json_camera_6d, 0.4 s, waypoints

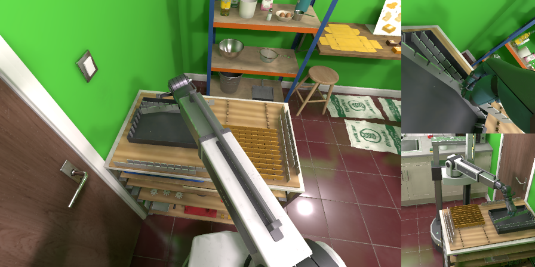R -101 -142 938, 3 60 80, -14 -79 60, 0, tips 15 41 122, 24 54 121, 6 54 123, -8 28 64, -17 31 56. Base. Head 10 53. Camera 1669, 0 -60 -80
{"arm": {"position": [-0.101, -0.142, 0.938], "rotation": [-0.990, 0.130, -0.055, -0.137, -0.788, 0.601], "gripper": 0.000, "thumb": [0.015, 0.041, 0.122], "index": [0.024, 0.054, 0.121], "middle": [0.006, 0.054, 0.123], "ring": [-0.008, 0.028, 0.064], "little": [-0.017, 0.031, 0.056]}, "base": [0.000, 0.000, 0.000], "head": [0.182, 0.933]}

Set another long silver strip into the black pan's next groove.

{"arm": {"position": [-0.132, -0.145, 0.949], "rotation": [-0.995, -0.051, 0.085, 0.092, -0.796, 0.599], "gripper": 0.000, "thumb": [0.017, 0.056, 0.115], "index": [0.022, 0.046, 0.118], "middle": [0.006, 0.047, 0.119], "ring": [-0.008, 0.028, 0.063], "little": [-0.016, 0.031, 0.058]}, "base": [0.000, 0.000, 0.000], "head": [0.182, 0.933]}
